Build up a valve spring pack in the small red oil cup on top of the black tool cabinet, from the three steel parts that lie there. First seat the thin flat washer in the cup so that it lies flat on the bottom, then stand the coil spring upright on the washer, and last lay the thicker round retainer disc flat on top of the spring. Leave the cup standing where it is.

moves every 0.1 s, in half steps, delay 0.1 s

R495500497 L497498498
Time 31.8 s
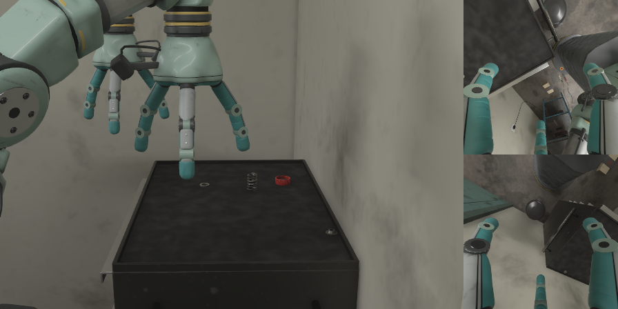C516 R489551427500600500499500600142t500418647i571541647m429541647e440524387 L453554497500600500501500400142t500582647i571459647m429459647e397525528

R495494497e504500505 L497492498
R495482497e504488505 L498480496e504484500
R498464496e504470505 L498462496e504466500
R498448496e503458509 L498446496e504450498
R498434496e504456519 L497434498e500438493
R495432497e504458524 L497430498e501438491
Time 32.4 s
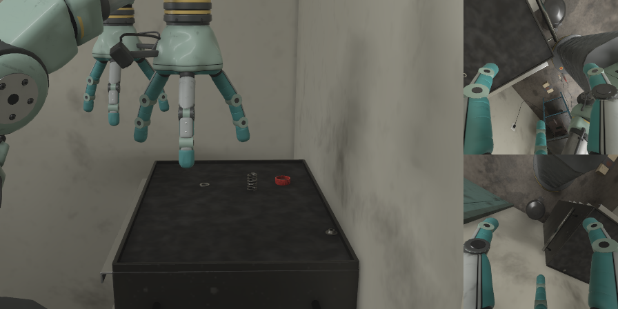C516 R489546427500600500499500600142t500418647i571541647m429541647e440520387 L453549497500600499501499400142t500582647i571459647m429459647e397520528

R497438498e504458517 L497436498e502442494
R497446498e503452507 L498444499e506448499
R497448498e503450502 L498446499e504448500
R496448495e503448499 L499446497e505448503
R495450497e504446493 L498450496e507452504
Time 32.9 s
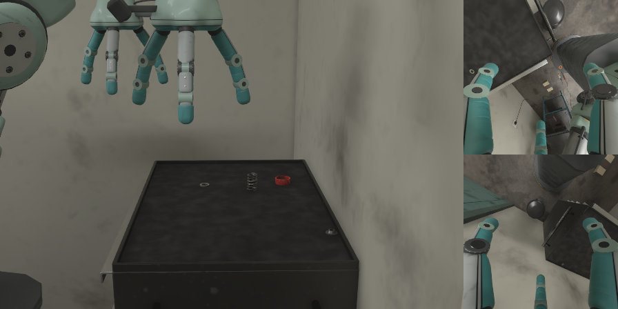C516 R489533428500600500499500600142t500418647i571541647m429541647e440509390 L453536498500600499501499400142t500582647i571459647m429459647e397508527

R495462497e504446483 L498460496e508460510
hold
L497490498
hold
hold
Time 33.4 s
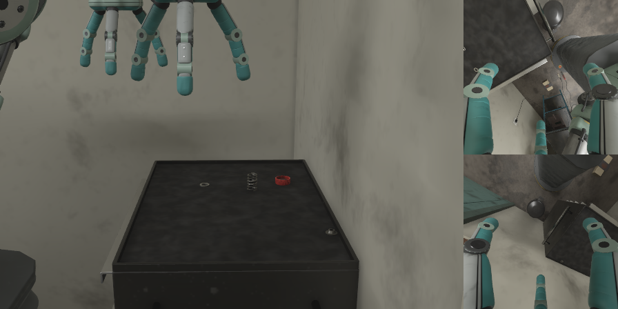C516 R489526428500600500499500600142t500418647i571541647m429541647e441499387 L453529497500600500501500400142t500582647i571459647m429459647e397500529

hold
hold
R494498494
hold
hold
hold
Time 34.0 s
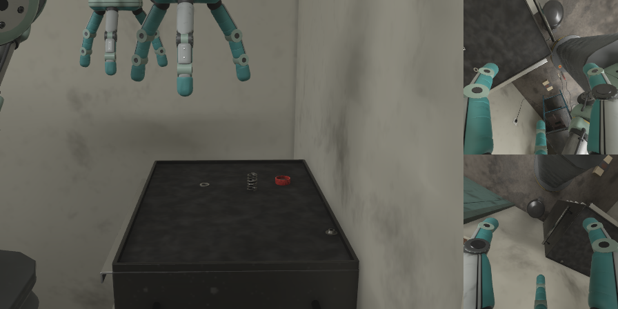C516 R489526427500600500499500600142t500418647i571541647m429541647e440499387 L453529497500600499501499400142t500582647i571459647m429459647e397500528

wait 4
L498498499t500499500i499501500m501500500
L500498507t500491500i492505500m508505500
L504498517t500488500i490506500m510506500
L504496517t500489500i490505500m510506500
L501496510t500492500i491505500m509505500
Lt500494500i490505500m510505500
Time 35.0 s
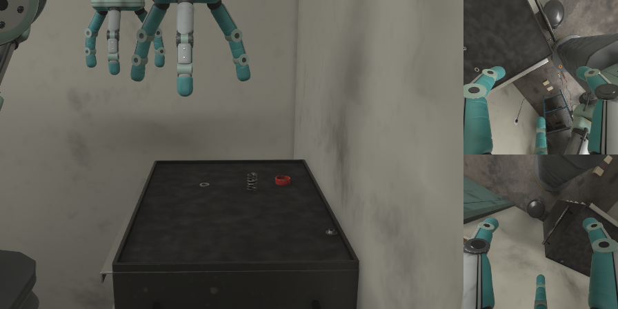C516 R489526427500600500499500600142t500418647i571541647m429541647e440499387 L454529500500600499501499400124t500570647i561465647m439465647e397500529

Lt500495500i491506500m510505500
Lt500495500i491506500m509506500
Lt500493500i490506500m509506500
Lt500492500i490505500m510506500
Lt500492500i490505498m510506498
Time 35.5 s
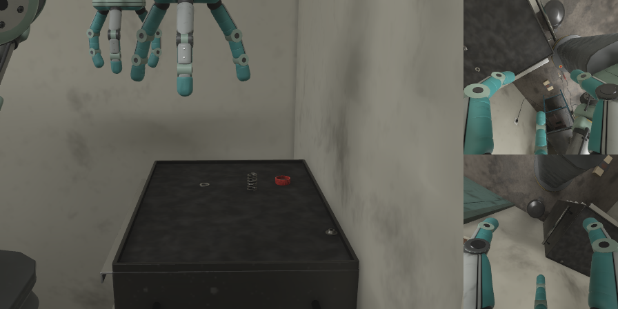C516 R489526427500600500499500600142t500418647i571541647m429541647e440499387 L454529500500600499501499400096t500560647i547473647m453473647e397500529

L496494495t500492499i490506493m510506493
Lt500492499i490506489m510506489
Lt500491499i489506488m511506488
Lt500488493i490506492m510505492
Lt500488491i497502497m503502497
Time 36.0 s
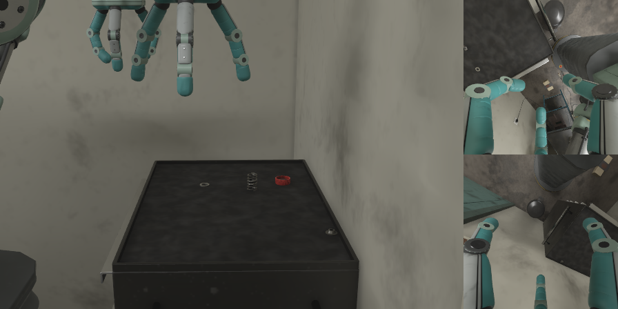C516 R489526427500600500499500600142t500418647i571541647m429541647e440499387 L454529500500600499501499400061t500547646i529483636m471483636e397500528

Lt500487488i497502499m503502499
Lt500489493i497501500m503502500
Li499500500m501500500
Lt500500502i493504496m507504496
Lt500505502i499501500m501500500
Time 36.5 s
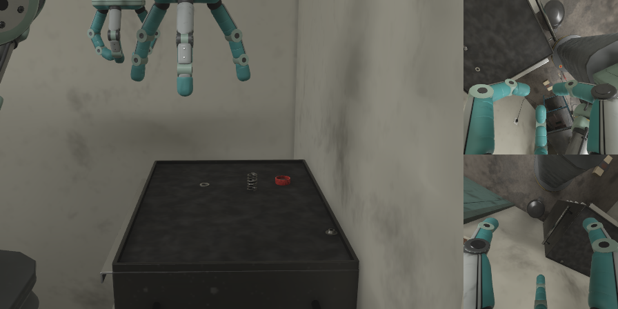C516 R489526427500600500499500600142t500418647i571541647m429541647e440499387 L454529500500600499501499400039t500528633i523486633m477487633e397500528

L497496501501498498500t500501499
L496496509499494497500t500496498
L495494523499486494500t500491495i495503496m505503496
L492492538495478492500t500497499i501500500m499500500
L491490554495472490500
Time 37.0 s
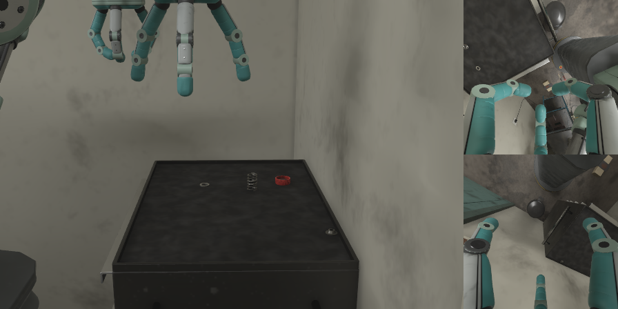C516 R489526427500600500499500600142t500418647i571541647m429541647e440499387 L454528502501600499504499400034t500526633i521488632m479488632e396500529

L489490569493464488500
L485492583493458486500
L480496597488450485500
L476502608486444484500e447542537
L473510620484440485500
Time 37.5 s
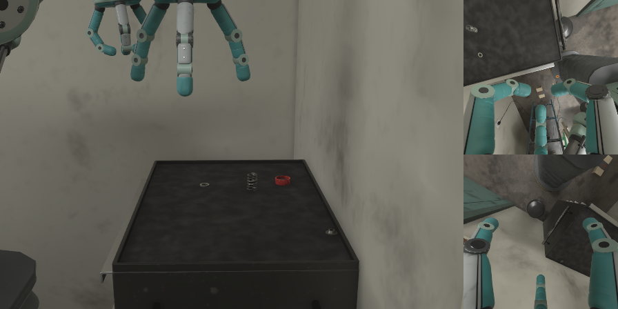C516 R489526427500600500499500600142t500418647i571541647m429541647e440499387 L452527517511599495530492405036t500526633i522487632m477487632e388506535

L469520630483436486500
L464532636480432487500
L462546640476430489500
L462564640473428490500
L464580636470428495500
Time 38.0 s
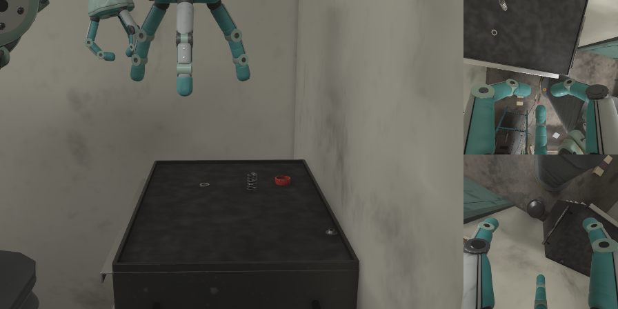C516 R488526428500600500499500600142t500418647i571541647m429541647e440500387 L446532545525596489568474432036t500526633i522487632m477487632e376519545

L470598631469428499500e477594543
L477612621467430503500
L487624608467432507500
L499632594466436512500
L513638580469440515500e535596530
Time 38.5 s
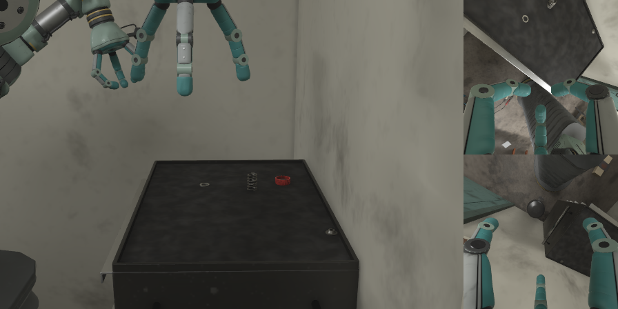C516 R488526428500600500499500600142t500418647i571541647m429541647e441500387 L441553572534592481591462483036t500526633i523487632m477487632e371540554

L525638564473444520500e550592525
L537634545476448523500e558588521
L548626533479452525500e568576516
L556614520484456525500e577564509
L563600510488460526500e585552505
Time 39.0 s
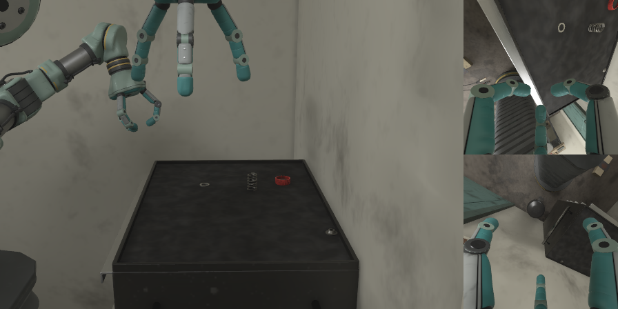C516 R489526428500600500499500600142t500418647i571541647m429541647e441500387 L447583587531592475593477528036t500526633i523487632m477487632e380559559

L568584501493464526500e590544496
Re503504507 L570568498498466525500e591530495
L570550495504468524500e591518487
L567532496508470524500e589504484
Re503508509 L567516496514470523500e589492484
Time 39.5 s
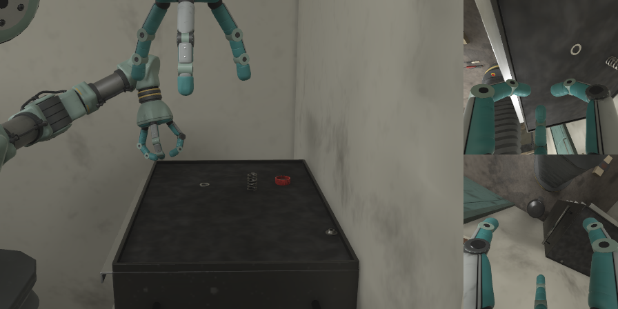C516 R489526428500600500499500600142t500418647i571541647m429541647e441499387 L461601588520595476585496553036t500526633i523487632m477487632e397567559

L559502497516474520500e581482481
L552490498518476516500e570480481
L545480500517478514500e566476478
L538474500517478511500e558474480
L531472503518480509500e551474480
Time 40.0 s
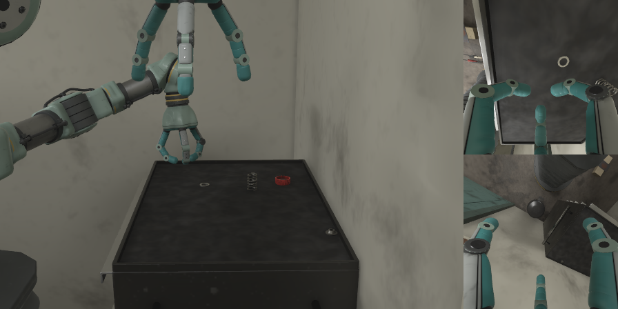C516 R489526427500600500499500600142t500418647i571541647m429541647e440499387 L474603588509599489573501569036t500526633i523487632m477487632e413564556

L525470502516482508500e545474482
L519470503516486505500e539478484
L515474503512488503500e530480486
L509478501511492502500
L504484500
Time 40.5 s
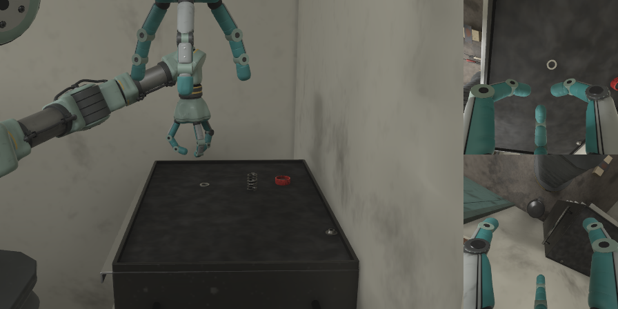C516 R489526427500600500499500600142t500418647i571541647m429541647e440499387 L480597590504600501563497577036t500526633i523487632m477487632e420559553

hold
L499494497502498501500
hold
hold
hold
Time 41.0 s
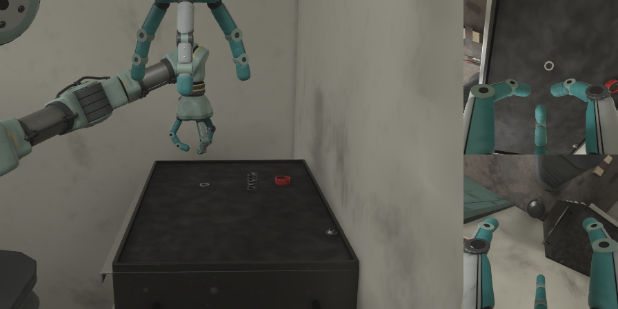C516 R489526428500600500499500600142t500418647i571541647m429541647e440499387 L481596591503600504561495579036t500526633i523487632m477487632e422557552

L501504503
L507514512
L514532519
L518548524e550502475
L518564524
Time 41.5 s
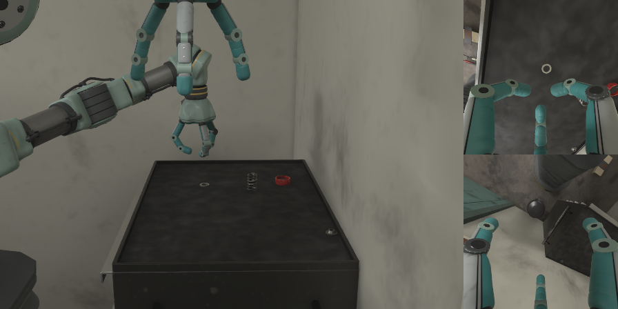C516 R488526428500600500499500600142t500418647i571541647m429541647e440499387 L483599593503600504561495579036t500526633i523487632m477487632e425558551

L515570521501500498500
L509564513
L503550507
L500530500
L498514496
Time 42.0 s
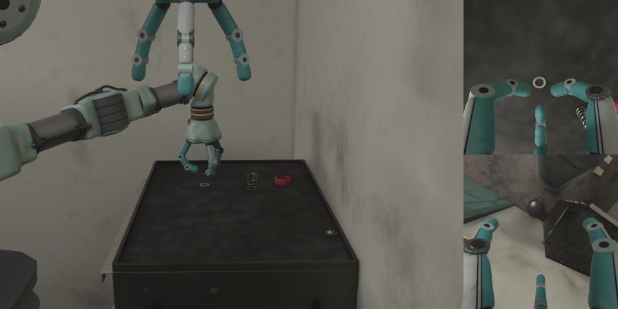C516 R489526428500600500499500600142t500418647i571541647m429541647e440499387 L486613597503600504561495579036t500526633i523487632m477487632e432562547

L496504495
hold
hold
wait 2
L493512496
L489528498
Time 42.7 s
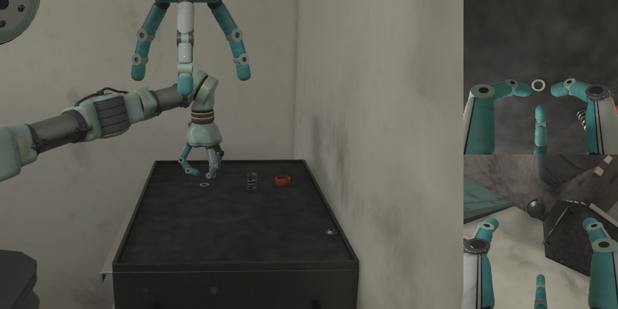C516 R489526428500600500499500600142t500418647i571541647m429541647e440499386 L486615598503600504561495579036t500526633i523487632m477487632e433563547

L489536498
L491532496
L493520496
L493512496
L496504495
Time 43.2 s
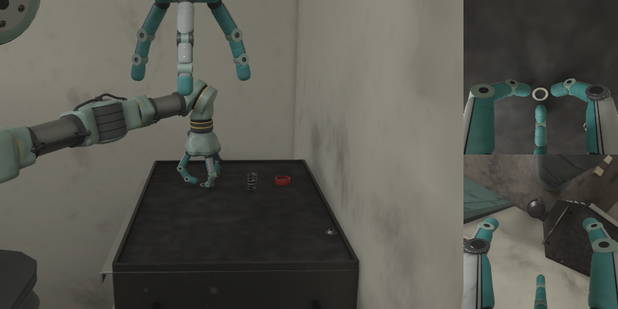C516 R489526428500600500499500600142t500418647i571541647m429541647e440499387 L485621598503600504561495579036t500526633i523487632m477487632e431567548

hold
hold
L496500495i500499501
hold
hold
L496502495t500496500i497501501m503501501
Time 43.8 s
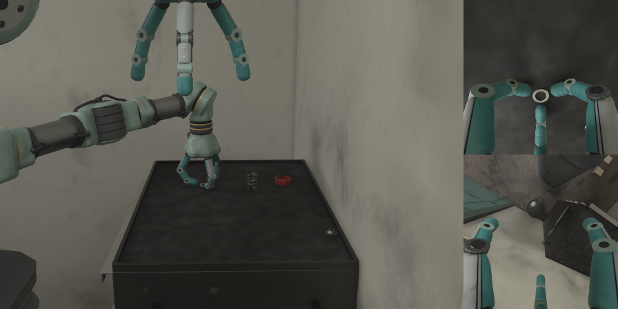C516 R489526427500600500499500600142t500418647i571541647m429541647e440499387 L485622598503600504561495579036t500526633i523488632m477487632e431567548

Lt500495500i496501501m504502501
L496504495t500495500i496502501
Lt500496500i496502501m504502501
Lt500497500i496502501m504502501
Lt500497500i496502501m504502501
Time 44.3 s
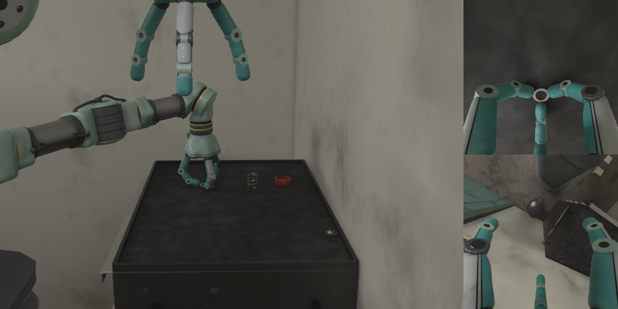C516 R488526427500600500499500600142t500418647i571541647m429541647e440499387 L485622598503600504561495579024t500520633i518490632m482490632e431567548

Lt500497500i496502501m504502501
Lt500501500i501499501m501500501
Lt500499499i498501499m502501499
Lt500497497i496502497m504502497
Lt500497498
L497500498
L497494498i496502499
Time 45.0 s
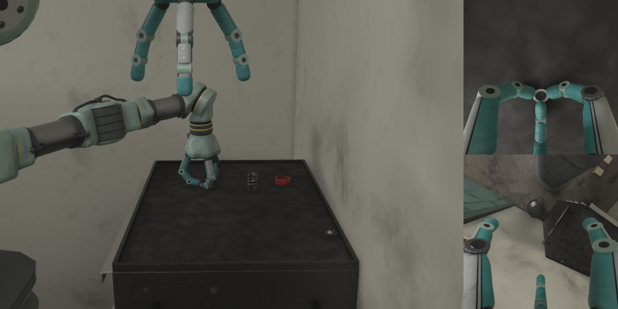C516 R488526427500600500499500600142t500418647i571541647m429541647e440499387 L485622598503600504561495579020t500518632i516491631m485491631e431567548

L497484498
L502466497509504494500
L510448495519508486500
L534436496526510479500
L562432497527510477500
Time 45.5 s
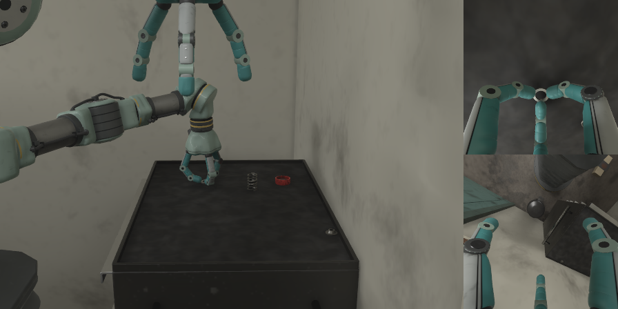C516 R489526428500600500499500600142t500418647i571541647m429541647e440499387 L486619598506599508563490577020t500518632i516491632m485492631e426566550

L589440498528508475500
L607454500528508475500i496503497
L615468503528508475500
L618478505526510474500
L615486505530510472500
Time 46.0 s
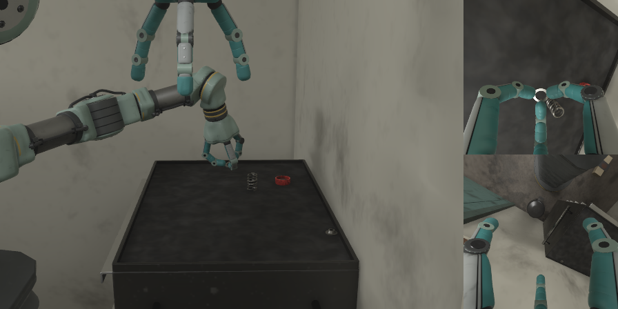C516 R489526427500600500499500600142t500418647i571541647m429541647e440499386 L505608599524593526563464569020t500519632i516491632m485492631e430564548

L614494504532510468500
L605502503532510468500
L596506502528510471500
L573510502523508475500
L552512500519508479500
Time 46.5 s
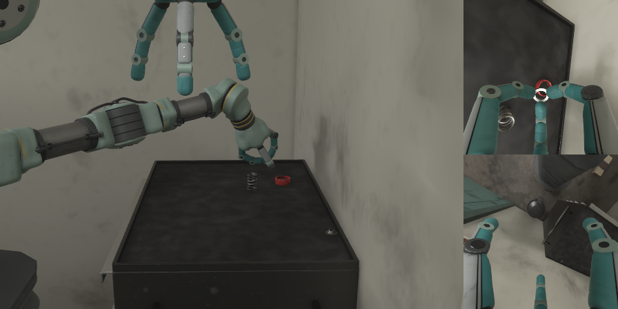C516 R489526428500600500499500600142t500418647i571541647m429541647e440499387 L530606601545579542558439554020t500519632i516491632m485492631e443567539

L529508500
L514504497508504491500
L503500495
hold
hold
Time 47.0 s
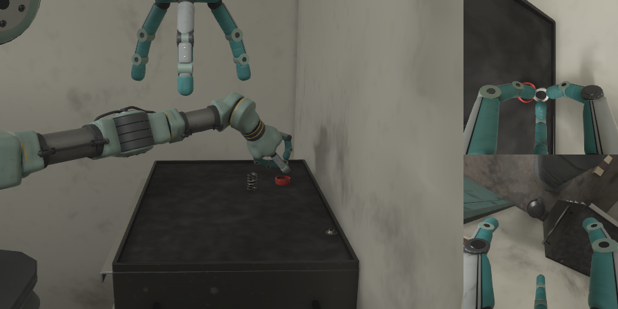C516 R489526428500600500499500600142t500418647i571541647m429541647e440499387 L539608602554570547553429546020t500519632i516491632m485492631e447571536

hold
hold
L491508492
L490518489
L488528490500498500500
L492526490
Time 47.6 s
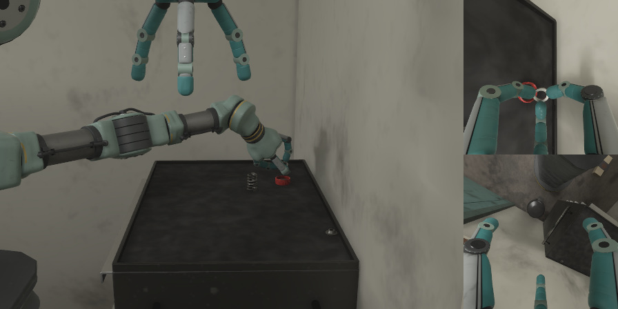C516 R489526427500600500499500600142t500418647i571541647m429541647e440499387 L538610602554570547553428546020t500519632i516491632m485492631e445572537

L493522493
L494514494t500498499i496504496m503502499
L494508494
L494502494
Lt500499499i497502498m501500499
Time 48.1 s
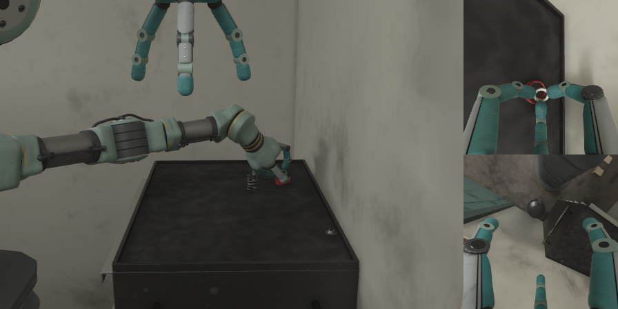C516 R489526428500600500499500600142t500418647i571541647m429541647e440499387 L538616601554570547553428546020t500519633i516492631m485492632e444575538

hold
L495496497
hold
hold
hold
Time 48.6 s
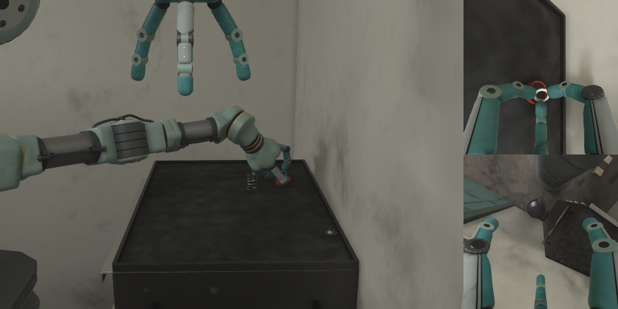C516 R489526428500600500499500600142t500418647i571541647m429541647e440499387 L538616601554570547553428546020t500519632i515492631m485492632e444576538

hold
hold
L493494493
L491494492
hold
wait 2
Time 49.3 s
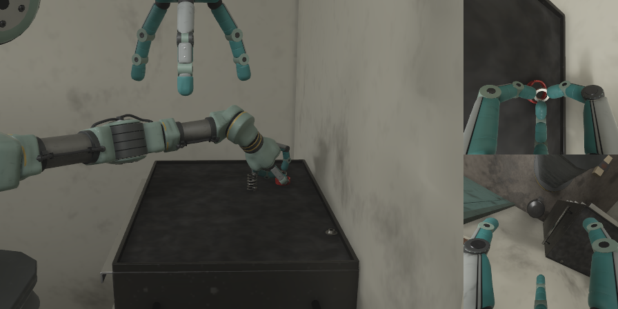C516 R489526428500600500499500600142t500418647i571541647m429541647e440499387 L538616601554570547552428546020t500519632i515492631m485492632e443576539

hold
L496494495t500499500i499501500
L496492495t500499500i499500500m501500500
L496490495t500501500i501499500m499499500
L494486494t500503500i503499500m497499500
L494478494t500505500i504498500m496498500
L493466493501500498500t500511501i510494501m490494501
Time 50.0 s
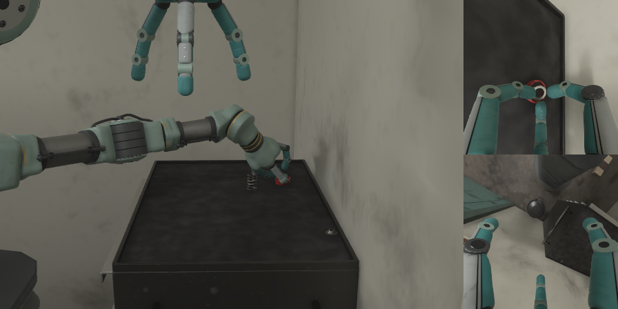C516 R489526428500600500499500600142t500418647i571541647m429541647e440499387 L538615601554570547553428546022t500520633i516491631m484491632e443575539

L486448489502500497500i509494501m491494501
L473432483t500506500
L452428471503498495500
L435434461
L422454452505498496500
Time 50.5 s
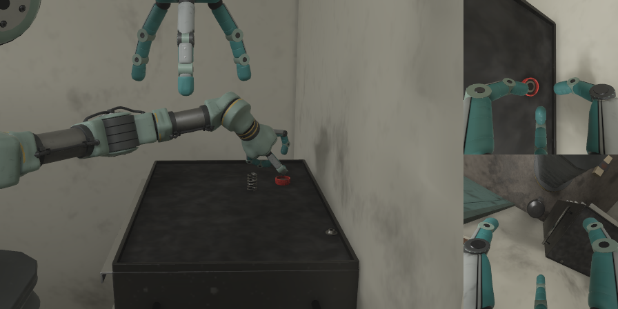C516 R489526428500600500499500600142t500418647i571541647m429541647e440499387 L534605599555568548551427545045t500531633i526485633m474485633e436572545

L415474448
L423494453504500498500
L439506461502500497500
L461512475
L479510484
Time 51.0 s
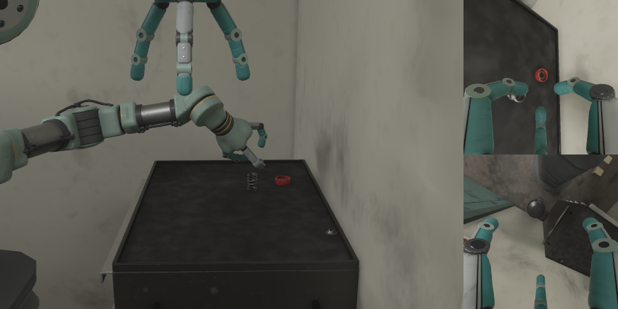C516 R488526427500600500499500600142t500418647i571541647m429541647e440499387 L519600590556565551548424543045t500531633i526485633m474485633e416571555

L490506494
L496500495500500500500
L497498498
hold
L497496498
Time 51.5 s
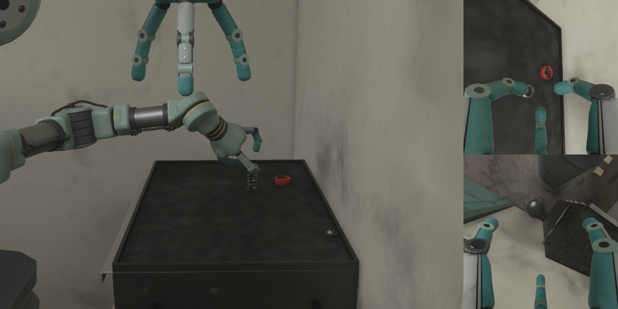C516 R489526428500600500499500600142t500418647i571541647m429541647e440499387 L516602588557565551548424544045t500531633i526485633m474485633e413572556

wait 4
L498496499
L500496500
hold
hold
hold
L505502503
L511512509501498498500
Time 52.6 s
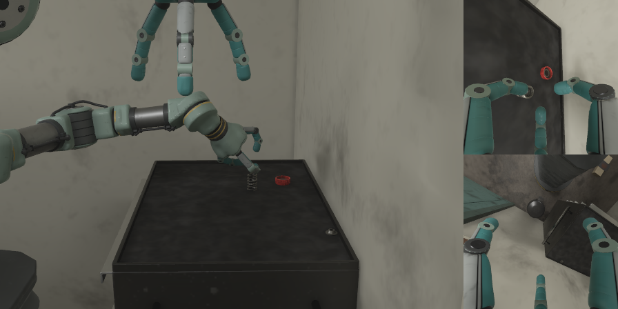C516 R489526428500600500499500600142t500418647i571541647m429541647e440499387 L517602588557565551548424544045t500531633i526485633m474485633e413572556

L513524513
L512532510
L507538507
L504536505
L499530502
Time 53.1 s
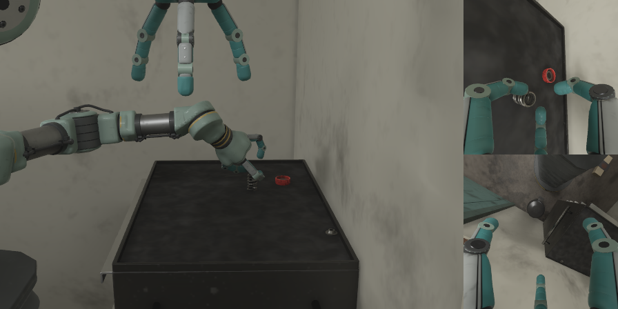C516 R489526428500600500499500600142t500418647i571541647m429541647e440499387 L519608591556564552547423544045t500531633i526485633m474485633e415574555

L498520499
L498510496
hold
L498498496
hold
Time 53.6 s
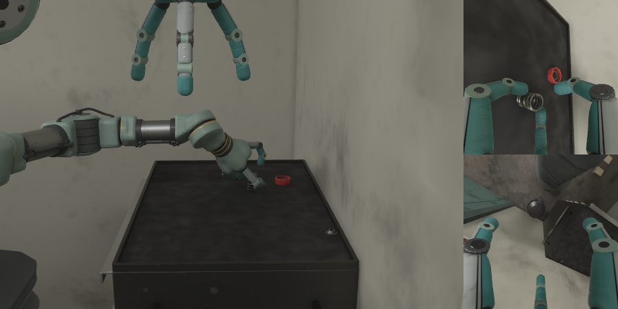C516 R489526428500600500499500600142t500418647i571541647m429541647e440499387 L520613591557564552547423544045t500531633i526485633m474485633e416575555

hold
L497498498t500493500i493504500m507504500
L498500499t500489500i490506500m510506500
Lt500493500i491505500
Lt500496500
Lt500498500i500499500m500500499
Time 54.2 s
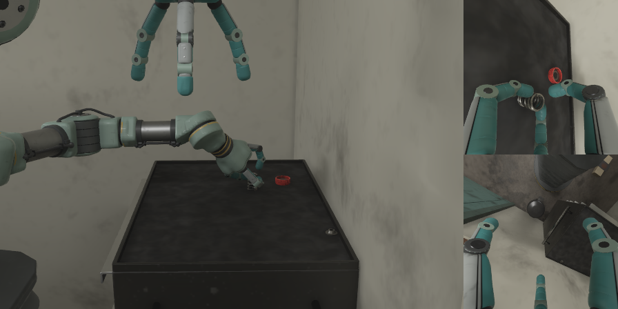C516 R489526428500600500499500600142t500418647i571541647m429541647e440499387 L520613592557564552547423544027t500522633i519490633m481490633e416575555

Lt500497499i500499499
Lt500501499i497501499m503501499
Lt500500498i494503497m506503497
Lt500499499i494503497m507503497
hold
